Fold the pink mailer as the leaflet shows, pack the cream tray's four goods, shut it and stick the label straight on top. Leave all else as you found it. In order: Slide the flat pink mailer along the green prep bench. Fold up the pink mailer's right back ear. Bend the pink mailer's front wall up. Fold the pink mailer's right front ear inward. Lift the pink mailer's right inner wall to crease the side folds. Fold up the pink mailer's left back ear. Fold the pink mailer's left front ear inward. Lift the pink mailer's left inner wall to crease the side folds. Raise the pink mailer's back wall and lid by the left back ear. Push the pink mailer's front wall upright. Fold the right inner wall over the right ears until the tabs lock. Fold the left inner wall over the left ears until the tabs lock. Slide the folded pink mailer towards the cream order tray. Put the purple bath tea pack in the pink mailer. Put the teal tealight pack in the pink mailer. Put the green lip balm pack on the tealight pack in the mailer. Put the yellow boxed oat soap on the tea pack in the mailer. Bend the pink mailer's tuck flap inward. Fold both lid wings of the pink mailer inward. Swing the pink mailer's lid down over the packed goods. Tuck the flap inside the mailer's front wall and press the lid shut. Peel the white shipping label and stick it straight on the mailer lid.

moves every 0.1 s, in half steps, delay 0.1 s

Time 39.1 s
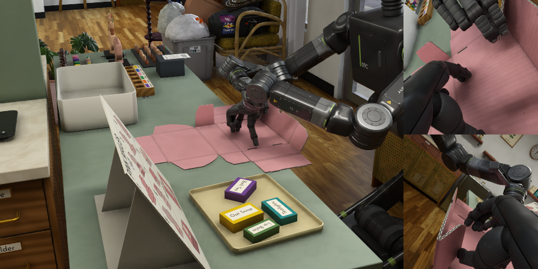C522 R542637643519581445527442423037t515521624i524573625m506573625r490540566l479539559e571638741 L531650615497600503546504411096t517515620i524395624m507393625r490460566l478461560e608621560

R494490503499504499500t500499500 Lt501501500
hold
Lt501500500m501508502
Lt499500500
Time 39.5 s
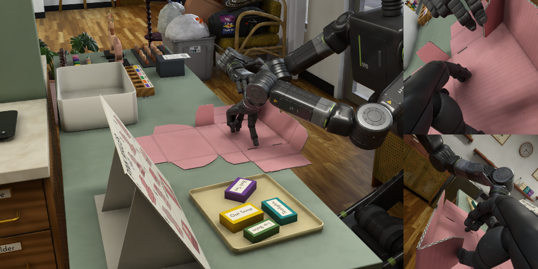C522 R540634644518581444524441423038t515520624i524573625m506573625r490540567l479539559e571638741 L531650615497600503546504411096t517516620i524395624m506393625r490460566l478461560e608621560

Lt502500500
Lt501499500
R501500499 Lt500499500
Lt496499500
Rt501500500 Lt501499500
hold
Lt502499501
R501498501 Lt497499500
R491482523497510500500 Lt501501500
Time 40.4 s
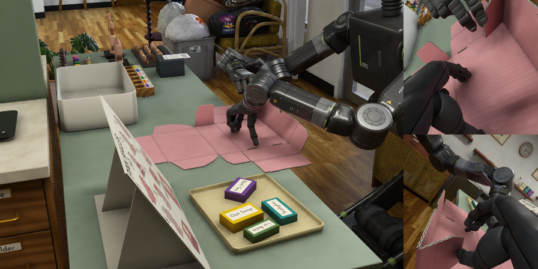C522 R540634644518581444524441423038t515520624i524573625m506573625r490540567l479539559e571638741 L531650615497600503546504411096t517515620i524395624m506393625r490460566l478461560e608621560

R478464549494522500500
R472460575490528498500 Lt500501500
R475470589490528498500e540492578 Lt499500500
R475490597493526498500e548492581 Lt497499500
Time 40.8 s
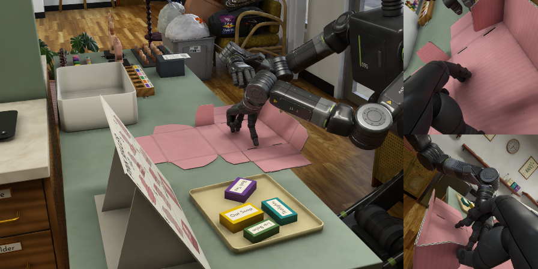C522 R536629653511578439514438423038t515520624i524573625m506573625r490540567l479539559e574637750 L531650615497600503546504411096t517516620i524395624m506393625r490460566l478461560e608621560

R473508601494524500500e553494574 Lt502500500
R473526604496522499500 Lt502500500m501508502
R474538603497522500500
R480548594497522500500 Lt500499500
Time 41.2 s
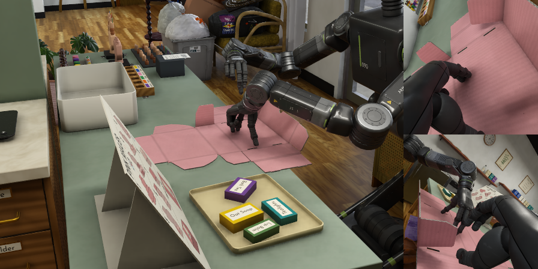C522 R530631677499575434498434425038t515520624i524573625m506573625r490540567l479539559e589636768 L531650615497600503546504411096t517516620i524395624m506394625r490460566l478461560e608621560

R486560583497522500500 Lt499499500
R492574561500518500500 Lt497498500
R498582535500512500500 Lt501499501
R502562490e519522490 Lt501499502
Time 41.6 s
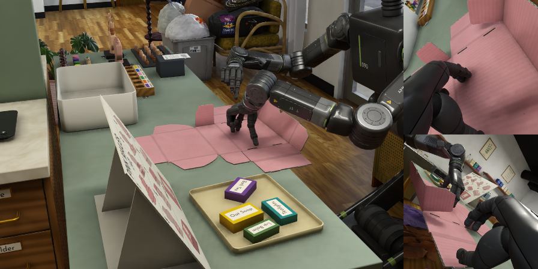C522 R527642691490574433489433427038t515520624i524573625m506573625r490540567l479539559e599639773 L531650616497600503546504411096t516516620i524395624m506394625r490460566l478461560e608621560

R502526445501502501500 Lt500498502
R501476438 Lt499497502
R501438460 Lt496496501
R500414469509498497500t500501500 Lt500496501
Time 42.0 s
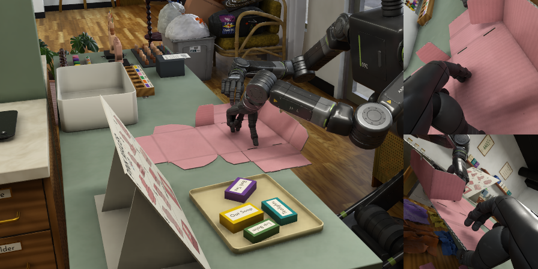C522 R526647684488574434487433427038t515520624i524573625m506573625r490540567l479539559e598641771 L531650615497600503546504411096t516515621i524395624m506394625r490460566l478461560e608621560

R501408458518494496500 Lt499495501
R502412439524492496500t499501500 Lt499495501
R505420425524492496500 Lt502496501
R514438414524492496500 Lt499496501
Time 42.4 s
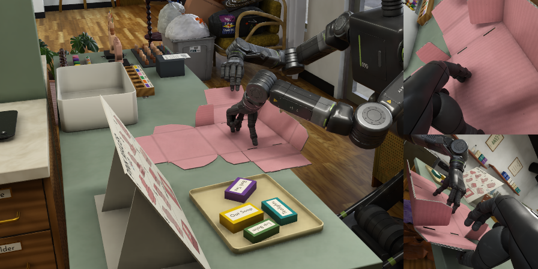C522 R527629675492582444489443418039t515519625i524573625m506573625r490540567l479539559e582630768 L531650615497600503546504411096t515513622i524395624m506394625r490460566l478461560e608621560

R520454406525490498500t500503499 Lt503497502
R525476400527490499500
R525492400527490499500
R527510407523492497500 Lm502507503
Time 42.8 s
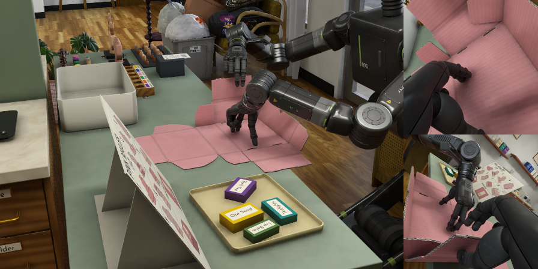C522 R530622659497591458493458410038t515520624i524573625m506573625r490540567l479539559e570625756 L531650615497600503546504411096t516512622i524395624m506394625r490460566l478461560e608621560

R528520414518494499500t500502500 Lt503497501
R522518442511498500500
R510508476504500501500 Lm501508502
Rt501502500 Lt503498501
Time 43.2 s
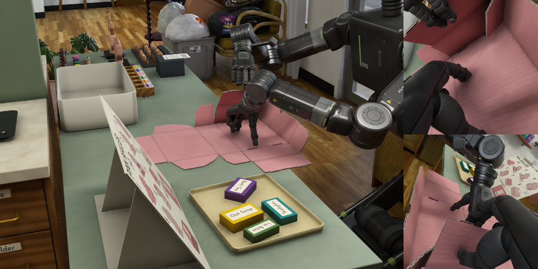C522 R535625642499596471497471404038t514520624i524573625m506573625r490540567l479539559e562623742 L531649615497600503546504411096t517512623i524395624m507393626r490460566l478461560e608621560

Rt502503500 Lt504498501
hold
Lt503497501
Lt502497500
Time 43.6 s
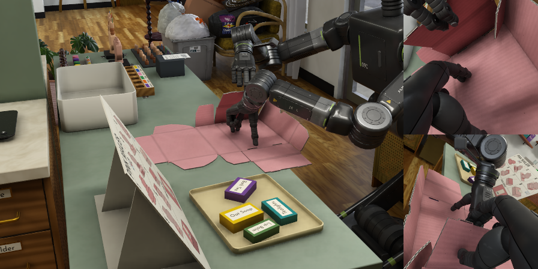C522 R536626642499596471497471404037t514521624i524573625m506573625r490540567l479539559e562623741 L531649615497600503545504411096t518513623i524395624m507394626r490460566l478461560e608621560

Rt502501500
R500498500t502499501i500502500m500502500 Lt500491502i500504501m500507501
R490482530501494499500t502492501i500508500m500507500 Lt498487502i500512501m500509500
R475462566503488500500t502484500i500513500m500513500 L507520499t498482502i500516501m500513500
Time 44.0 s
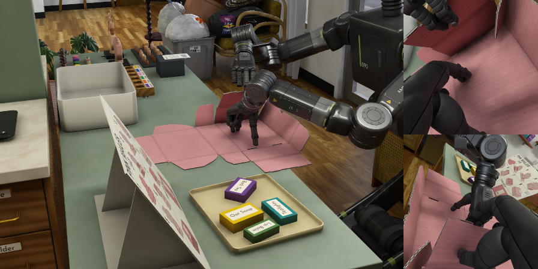C522 R536626642499596471497471404038t515521624i524573625m506574625r490540567l479539559e562623741 L531649615497600503545504411096t517512622i524396624m507393626r490460566l478461560e608621560

R466450589503486500500t502480499i500514500m500514500 L506498497496496496500t498482502i500513501
R468452590504486499500t501483499 L503472497497492497500t499484501i500513500m500514501
R472456577506486500500t500494500 L503460489504490501500t500487500i500512500m500513500e507482482
R481462555508486503500t499502500 L506460477513492510500t500487500i500511500m500512500
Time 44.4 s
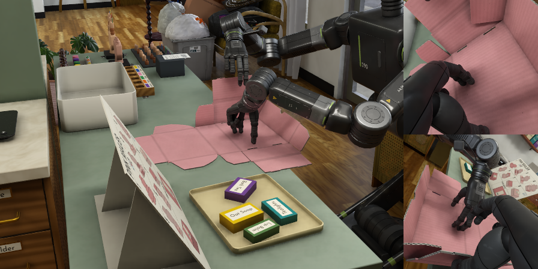C522 R529616660502596474507474404075t517499624i524589625m506589625r490540567l479539559e562615749 L531646615500600501549501413068t515494624i524415625m506407625r490460566l478461560e608618559

R501478504510486504500t498505500e485472484 L508474459518494513500t500491500i500505500m500512500
R522500445510488504500e478484457 L506480449521496513500i500505500m500512500
R534520406510490504500 L504486441521494513500t500497500i500504500m500511500
R540530394508490506500t500501500 L504490435520494514500t500497500i500504500m500505500
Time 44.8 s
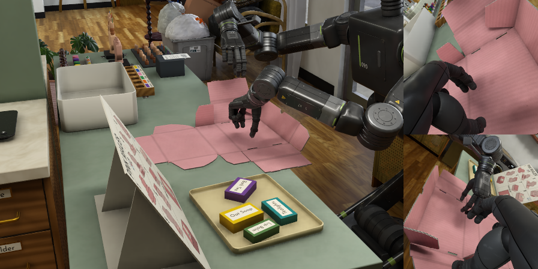C522 R530614658502598480517480403072t515503624i524589625m506590625r490540567l479539559e558612742 L531641607491599513552516416046t515484624i524424625m506422625r490460566l478461560e616621552

R535540413508490506500 L502490434518494513500t500497500m500503500
R526550438506490506500 L502492436518494513500t500497500i500503500m500502500
R518562455506492506500 L500496436520494514500t501484497i499509499m500509498r500499498l501499498
R515572463507490507500 L498498435518494513500t500499500i500500499m500501500r500499500l501500500
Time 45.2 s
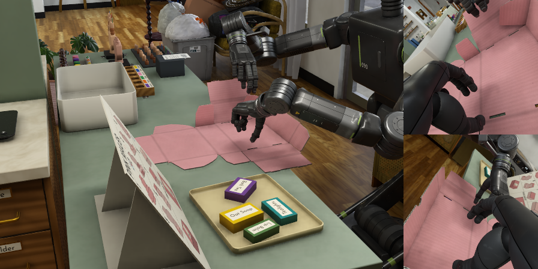C522 R536623641499599486524486404071t515504624i524589625m506590625r490540567l479539559e556615731 L531639593480594526553533422037t515480624i524428625m506427625r490460566l478461560e625624548

R516572473508490506500 L492498432520494512500i500497500m500498500r500500501
R517568483507490504500 L490500429520494512500l500500501
R527558493506494509500 L490500432518494513500
R540552501505500514500 L490500438520494514500
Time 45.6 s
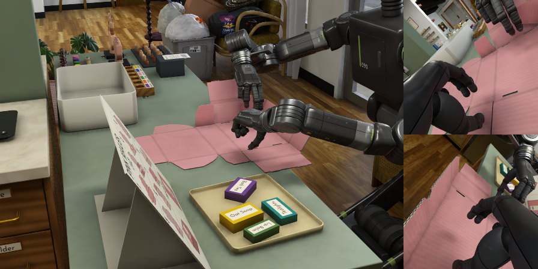C522 R538636636497600491530492405071t515504624i524589625m506590625r490540567l479539559e557620728 L529639581472589537553546429036t515479624i524428625m506427625r490460566l479461560e627627547

R542542506503504517500 L489498452520494514500
R538536505503502517500 L492500469518494513500
R524536505503502511500 L492506483513496510500
R510532502 L493514496508498506500
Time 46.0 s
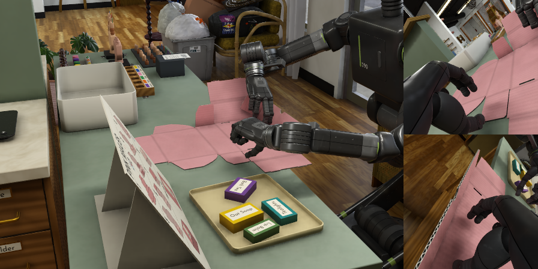C522 R545646636485599494530499405071t515504624i524589625m506590625r490540567l479539559e560625732 L527639570461579547550561439037t515479624i524427625m506427625r490460566l479461560e628630549

R503522503 L493524504506500506500
L493532507504500504500
R500502503 L496524507503500503500
hold
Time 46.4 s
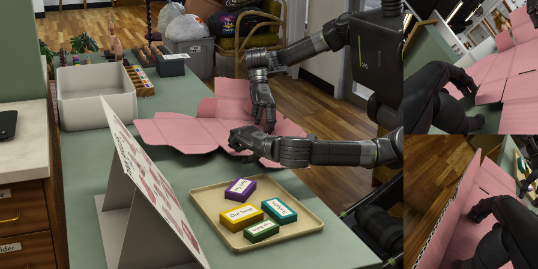C522 R547651637483598494530500405071t515504624i524589625m506590625r490540567l479539559e561627733 L525644570458575551548566442037t515479624i524427625m506427625r490460566l479461560e627633552

Rm501500501
L501498501
hold
hold
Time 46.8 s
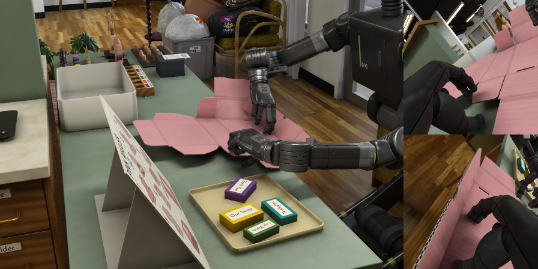C522 R546651636483598494530499405071t515504624i524589625m506590625r490540567l479539559e561627733 L524645570457574552547567443037t515479624i524427625m506427625r490460566l479461560e627633552

Rm500500501
L500496503
L491496523
L478498546e484500513
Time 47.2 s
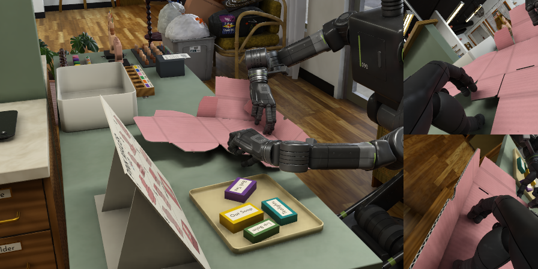C522 R546651637483598494530499405071t515504624i524589625m506590625r490540567l479539559e561627733 L524645570457574552547567443037t515479624i524427625m506427625r490460566l479461560e626633552

L475498552e483502514
R500500503 L480496542e484502513
R494494500501506499500 L490498527
R484484498503514497500
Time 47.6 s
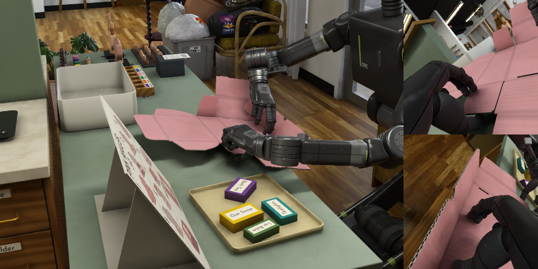C522 R546651637483598494530499405071t515504624i524589625m506590626r490540567l479539559e561627733 L520645579458574552547567443037t515480624i524427625m506427625r490460566l479461560e624634555

R472476494503518494500
R461474488501518496500e486476480
R447488471500514497500e484478463 Lt500499500
R434506452m500500499
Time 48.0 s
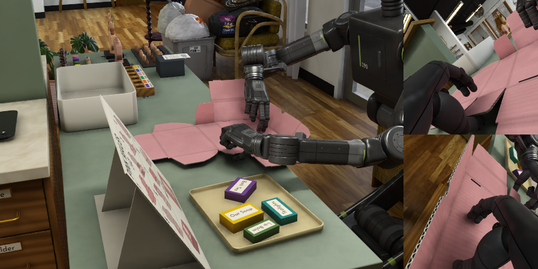C522 R541647635486599497519500402071t515504624i524589625m507590626r490540567l479539559e560624730 L519645580457574552547567443038t515480624i524427625m506427625r490460566l479461560e623634555

R451524458
R479532481 L501496501
R499530501 L503480511
R500530506i499503500 L500466523
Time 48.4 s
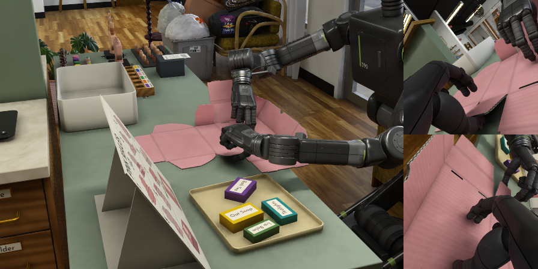C522 R532649627487599496517498401070t514503624i524587625m507590625r490540567l479539559e558623722 L520644580457574552547567443038t515480624i524427625m506427625r490460566l479461560e623634555

Ri500504500 L491460531497504497500
L485460539494508494500
R498530507i500506501 L482466548490510493500
Rt501502501 L478476555487510490500t501498499
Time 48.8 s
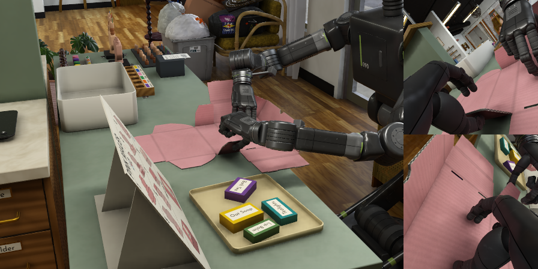C522 R532649627486599496517498401070t514503624i524587625m507590625r490540567l479539559e558623722 L518637587461577551547564439038t514481625i524427625m506427625r490460566l479461560e619630556

Ri500507501 L478490558485510490500
Rt502501501 L478504555485508490500t501497499
Ri500507500 L481516549486508491500t501497500
Ri500508499 L484522544490510493500
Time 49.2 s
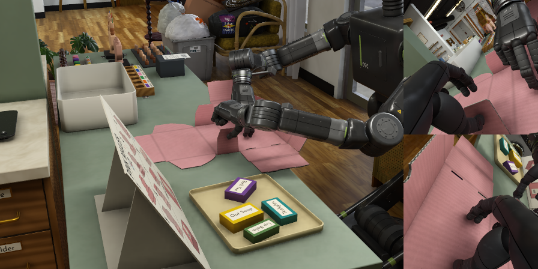C522 R532649628486599495517498401069t514504625i524587626m507590625r490540567l479539559e558623722 L514636598470584545547554430038t515480624i524427625m506427625r490460566l479461560e611625560

L487528535496510496500
L490532527499508499500t501498500
Rt501499500i500506499 L493524515500506500500
Rt501504500i499500500m500497500r500500499 L497510506
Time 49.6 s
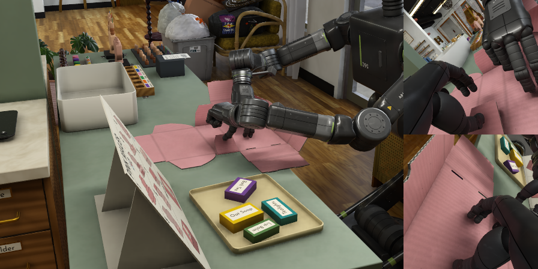C522 R532649627486599496517499401071t515504625i524591625m507590625r490540567l479539559e558623721 L512642605475587544543550425036t515478624i524427625m506427625r490460566l479461560e607626565

Rt501509500i500496500m500495500r500500497l500500498 Lt501500500
R501530504503500500500
Rt500507500m500499500r500500497l501500497 L500500500t500501500
Rt500504500m500502500r500500497 L501490496t500502501
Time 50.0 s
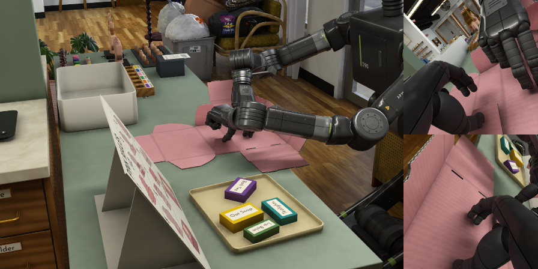C522 R532649627486599497517499401069t515504624i524591625m507585625r490540564l479539557e558623721 L512643605475586544543550425035t516477624i524427625m506427625r490460566l479461560e607626565

R500530506t500503500i500497501l500501498 L503464483503500503500e503484483
R500530506m500502500r500501498 L505442473507498504500t500502501
Rt500503500r500501500l500501500 L509440469508498506500
Rt500502500i500498500m500501500r500501501l500500501 L517452466508496506500
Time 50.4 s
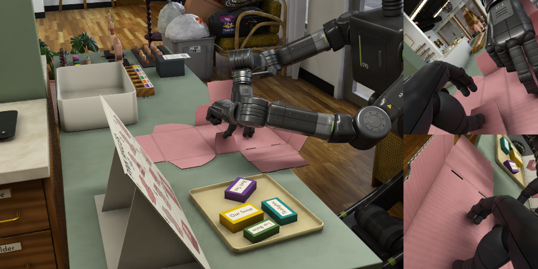C522 R532649627486599496517498401071t515504624i524590625m507587625r490540561l479540555e558623721 L513636602474585546542553426037t516479625i524427625m506427625r490460566l479461560e607623562

Rm500501500r500500502l500500502 L532464464508490506500t499500499
L549474461510484504500
Ri500499501r500500502l500500502 L563480461510482504500
L578490463506478503500
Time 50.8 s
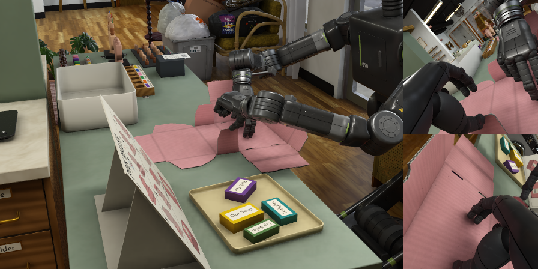C522 R532649627486599496517498401071t515503624i524590625m507589625r490541563l479540557e558623721 L521628594466580549546559434038t515480624i524427625m506427625r490460566l479461560e621627552

Rt500502501 L590502469503472500500e624518438
L598514472500468497500
L606524475497466497500
L608530482496466496500
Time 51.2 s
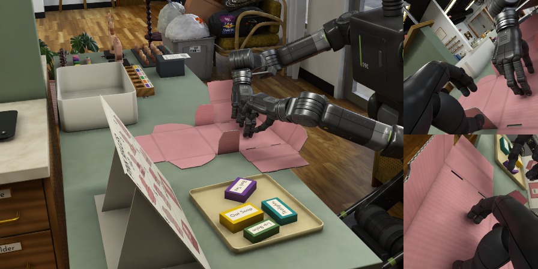C522 R532649627486599496517498401071t515503624i524590625m507589625r490541564l478540558e558623722 L537628587457580543557560444038t515480624i524427625m506427625r490460566l479461560e641629543

L605532487496466496500
L595530494499468496500
Rm500501500 L582528504500476497500
L571526512500482497500
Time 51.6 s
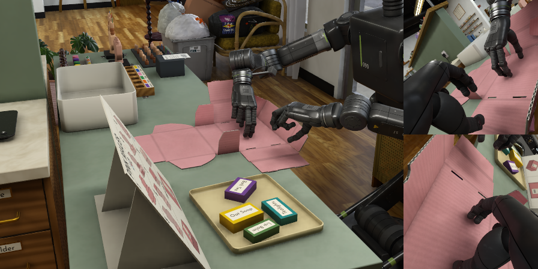C522 R532649627486599496517498401071t514503624i523590625m507589625r490541564l478540558e558623722 L559635583450582529570558459038t515480624i524427625m506427625r490460566l479461560e671619534

L558522522500484497500
L546520533500484497500e546522516
L536520537500482497500e540584539
Rt501503500i500499500m500499500 L505518543500482497500e505626551
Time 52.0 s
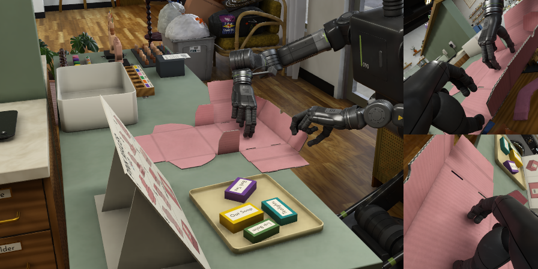C522 R532649627486599496517498401072t514503624i523590625m507589625r490541564l478540558e558623722 L572639587448582523575557467038t515480624i524427625m506427625r490460566l479461560e684611533

L468510550499488499500e453628552
L440502533499506499500e425564517
Rt501502500 L431498500499522499500e427480476
L432500485499530499500
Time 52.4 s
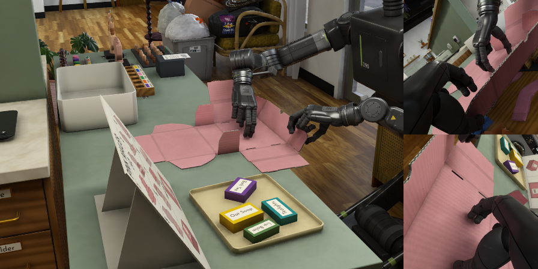C522 R532649627486599496517498401071t514504624i523590625m507589625r490541564l478540558e558623721 L567641596448583520577556470038t515480624i524427625m506427625r490460566l479461560e674630540

Rm500501500 L438500491500534500500t500499500
L443500502500534500500
L446498513501534501500
L453500529501536501500t500498500
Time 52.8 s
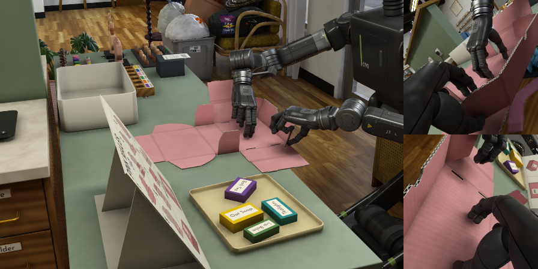C522 R532649627486599496517498401072t514503624i523590625m507589625r490541564l478540558e558623722 L555641595454583531568555452038t515481624i524427625m506427625r490460566l479461560e660625536

L460500539500536500500
L470500546500536500500
Rt501502501 L480500548500536500500
L489502552500536500500
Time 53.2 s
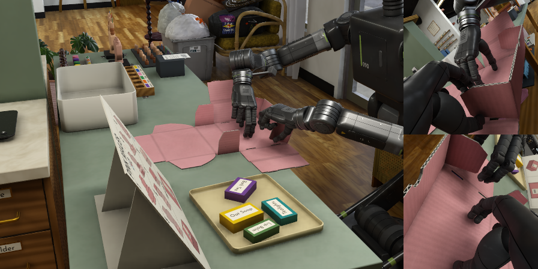C522 R532649627486599496517498401072t514503624i523590625m507589625r490541564l478540558e558623722 L548641602462583541556556439038t515480624i524427625m506427625r490460566l479461560e649630541

L498504549500534500500t500498500
L500504534500522500500
hold
hold
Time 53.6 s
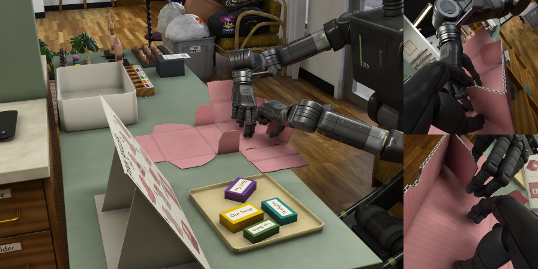C522 R532649627486599496517499401072t514503624i523590625m507589625r490541564l478540558e558623721 L548642612473583549540556427037t515479624i524427625m506427625r490460566l479461560e638634546

hold
hold
hold
L497502500
L496504499t500500501
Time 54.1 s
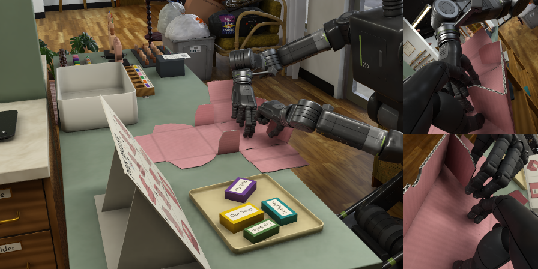C522 R532649627486599496517499401072t514503624i523590625m507589625r490541564l478540558e558623721 L548642612473583549540556427036t515478624i524427625m506427625r490460566l479461560e639634546

hold
hold
hold
L508504520500514500500
L516506537500530500500t500501499
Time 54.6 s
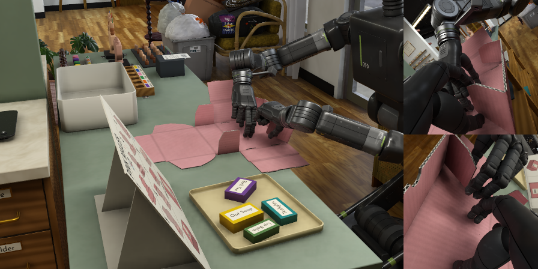C522 R532649627486599496517499401072t514503624i523590625m507589625r490541564l478540558e558623721 L548642612473583549540556427037t515479625i524427625m506427625r490460566l479461560e638634547

L523508541500536500500
L524500530500532500500e476500510
L506466497503510500500e490486493
L486432463507486502500e506474477
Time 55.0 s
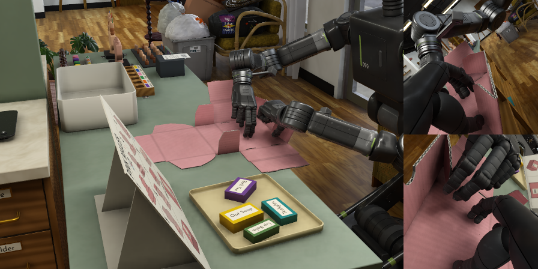C522 R532649627486599496517499401072t514503624i523590625m507589625r490541564l478540558e558623721 L553643619484583554522556420038t514480624i524427625m506427625r490460566l479461560e633634549

L491426439508474503500t502499500
L508442428510470504500t501499500
L524462421510470504500
L530476416508472503500
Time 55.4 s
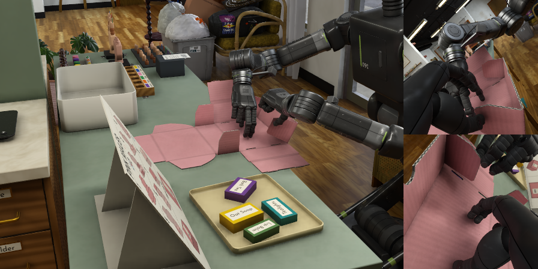C522 R532649627486599496517499401072t514503624i523590625m507589625r490541564l478540558e558623721 L552630608474579555533561428038t515480624i524427625m506427625r490460566l479461560e639630544

L534496409507474502500
L537514403504476501500e595478475
L540530400503478503500e596478482
L541540404501478501500
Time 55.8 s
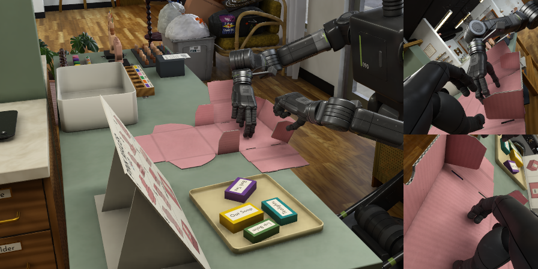C522 R532649627486599496517499401072t514503624i523590625m507589625r490541564l478540558e558623721 L559628589462576553545565439037t515479624i524427625m506427625r490460566l479461560e659627537

L539554417501478501500
L535564430501480501500
L526578449501484501500
L513582476500488500500e528528520
